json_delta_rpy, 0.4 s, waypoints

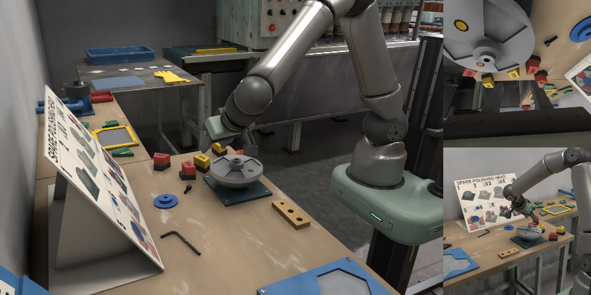R 522 -94 109, 11 -66 -75, 99 15 1, 47. Base. Camera 842 655 471, -38 -83 -41, -91 41 1

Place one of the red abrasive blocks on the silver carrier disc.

{"arm": {"position": {"x": 47.5, "y": -51.8, "z": -25.0}, "rotation": {"roll": 6.1, "pitch": 1.2, "yaw": -7.2}}, "base": {"forward": 0.1, "left": 0.0, "turn_left": 0.0}}
